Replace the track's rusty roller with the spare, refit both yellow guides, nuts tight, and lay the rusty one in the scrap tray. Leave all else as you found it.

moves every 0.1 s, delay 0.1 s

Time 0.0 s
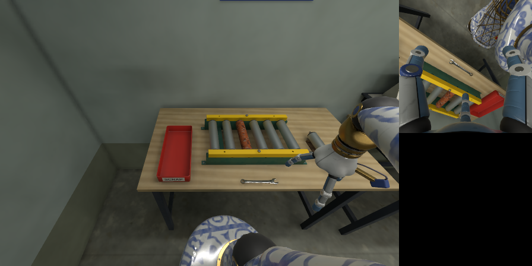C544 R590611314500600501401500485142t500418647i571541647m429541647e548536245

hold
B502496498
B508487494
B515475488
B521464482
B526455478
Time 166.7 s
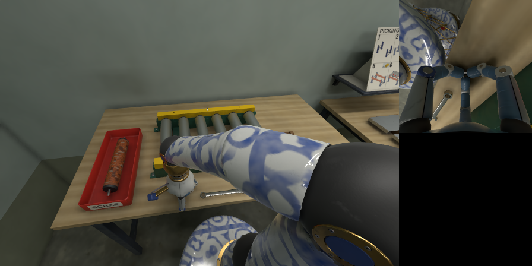C544 R487639314500600500488500599008t500488632i510506632m490506632e535533265

R500501500
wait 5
R500492500
R500482500
R500473500
R500467500
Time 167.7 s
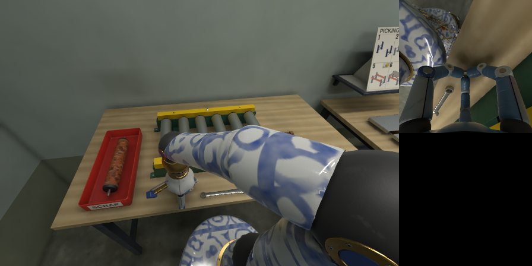C544 R487632314500600500488500599008t500488632i510506632m490506632e537533262

R500458500
R500452502500499500500
R502455510500494500500
R505464521500487499500
R509480536499478499500
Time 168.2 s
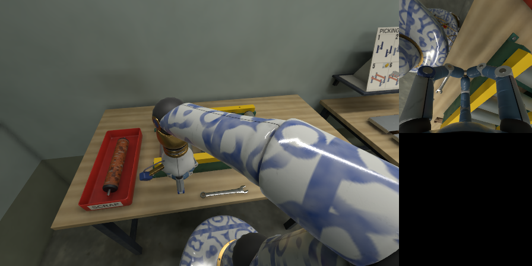C544 R488609319499600501479499598008t500488632i510506632m490506632e541533258

R512494546499470500500
R513500551500466500500
R514500552501466500500
R514501552501466500500
R514501552501466500500
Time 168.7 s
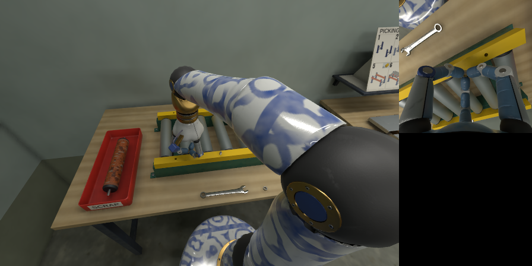C544 R495608345499600499427500569008t500488632i510506632m490506632e532533274

R514501552501466500500
R513501552501466500500
R513501552501467500500
R514501552502467500500
R514501553502466500500
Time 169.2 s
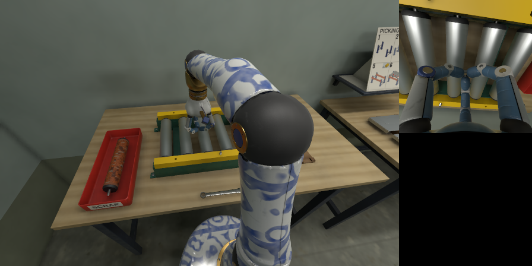C544 R502608373500600499401500513008t500488632i510506632m490506632e524538295

R514501552501466500500
R513501552501466500500
R513501552501466500500
R513501549501469500500
R511503543501472501500
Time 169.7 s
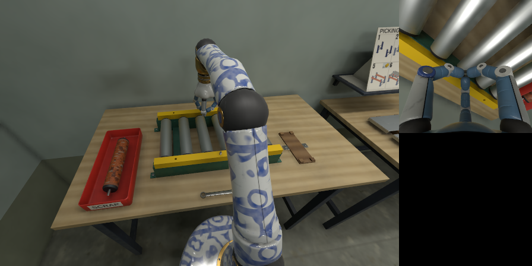C544 R509607397500600499409500458008t500488632i510506632m490506632e523549316

R508505530501480501500
R505508519501488500500
R502506509
hold
R500500500501500500500
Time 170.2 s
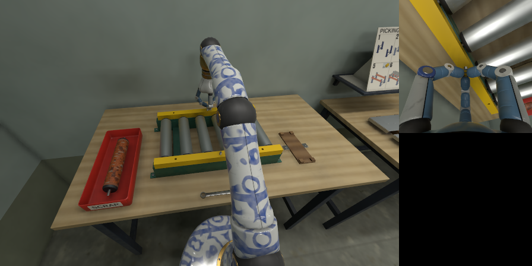C544 R512610409500600500423500436008t500488632i510506632m490506632e525563330

hold
hold
R499502500
R499505499
R499506499
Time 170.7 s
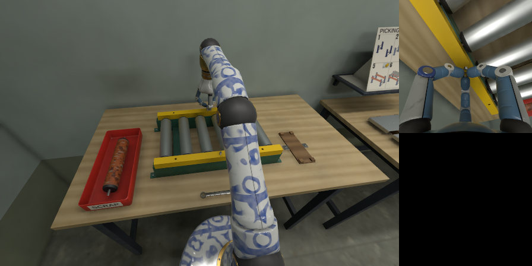C544 R512611409500600500423500436008t500488632i510506632m490506632e525562330

R499504500
R500504500
R500503500
R500504500
R500503500
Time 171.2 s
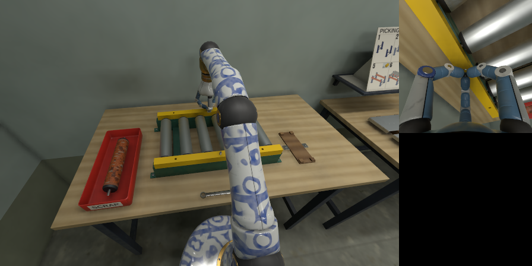C544 R512613409500600500423500436008t500488632i511506632m490506632e525561329

R499502500
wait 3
R499502500500501500500
R499502500500502500500
R499502500500503500500
R499502500500508500500
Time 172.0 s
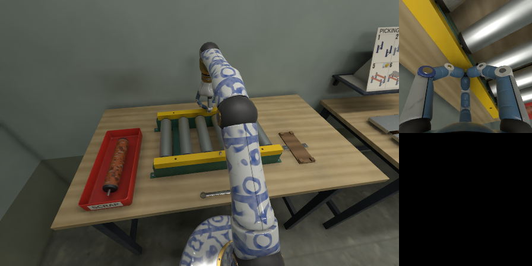C544 R512613409500600501421501438008t500488632i511505632m490506632e524561329

R499502500500515500500
R499502500499531500500
R499502500500547500500
R499502500500555500500
R499502500500557500500
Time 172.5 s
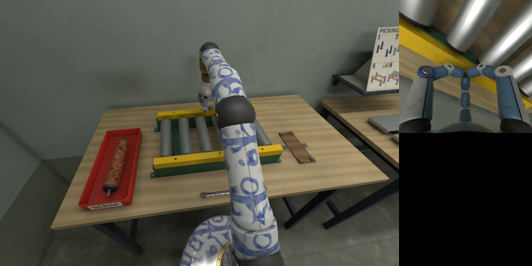C544 R512613409500600501400500499008t500488632i510505632m490505632e523561329

R499502500500557500500
R499502500500556500500
R499502500500556500500e490503500
R499502500500556500500
R499501500500557500500
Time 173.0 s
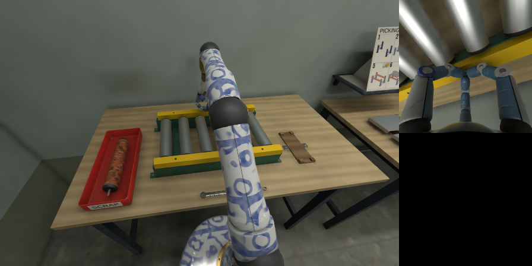C544 R512613409500600501449500586008t500488632i510505632m490505632e519562329

R499501500500557500500
R499501500500556500500i484491486m515490487
R499501500500556500500
R499501500500557500500
R499501500500556500500
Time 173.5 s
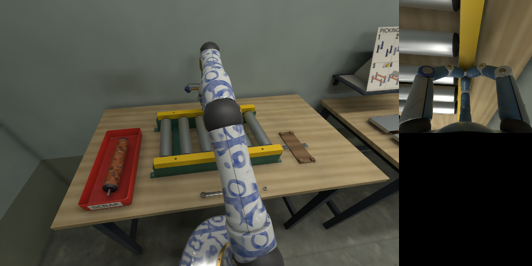C544 R512613409500600500549500587008t500488632i510505632m490505632e516563329

R499501500500556500500
R499501500500556500500
R499501500500556500500
R499501500500556499500
R499501500500556499500e490504500
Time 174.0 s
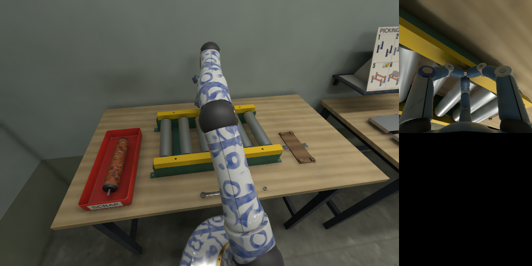C544 R512613409500600500599500512008t500488632i510505632m490505632e514564329

R499501500500556500500
R499501500501556500500
R499501500500552499500
R499501500500533499500
R499501500500512500500
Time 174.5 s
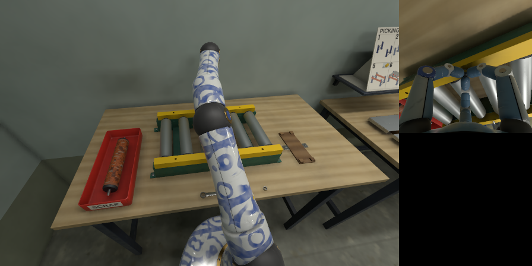C544 R512614409500600500563500422008t500488632i510505632m490506632e510566329

hold
hold
R500500500500500500500
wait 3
R499500500500499500500t500507495i490494492m509494492
R499501500500498500500t500501499i498499499m502499499
R499501500500498500500t500499500i501500500m499500500
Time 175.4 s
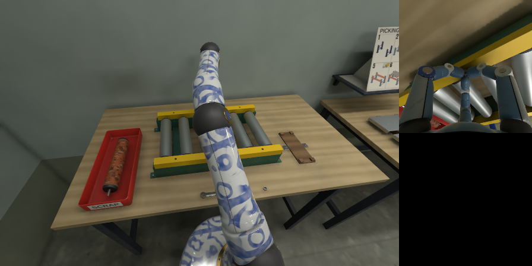C544 R512614409500600500562500422008t500488632i511506632m490506632e510565329

R499501501500496500500t500498500i501501500m499501500
R499500501500488500500t500497500i502501500m498501500
R500500500500478500500t500497500m498501500
R500500500500463500500t500497500i503501500m497502500
R500500500500451500500i503501499
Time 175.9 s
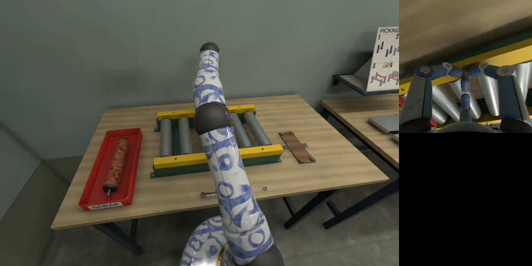C544 R512614409500600500585500447015t500484632i514508633m487507632e511565329

R500500500500446500500m498501500
R501500500500445500500i501501500
R500499500500444500500
R500500500500444500500t500499501m499501500
R500500500499444500500
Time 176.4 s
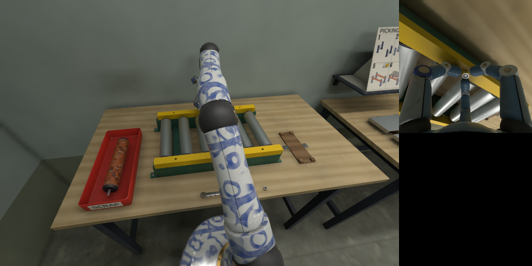C544 R511614409500600501589499546019t500483632i516509632m485508632e514563328

R501499500499445500500
R500499500500445500500
R500500499500444501500
R500500499499444501500e503499500
R500500500499445500500
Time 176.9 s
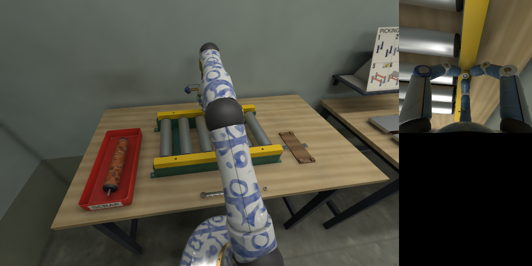C544 R512614409500600500504500600020t500482633i516509632m484509632e517562328

R500500500500445500500
R501500500500444500500
R500500500500444500500
R499500500500444500500
R500499500500445500500
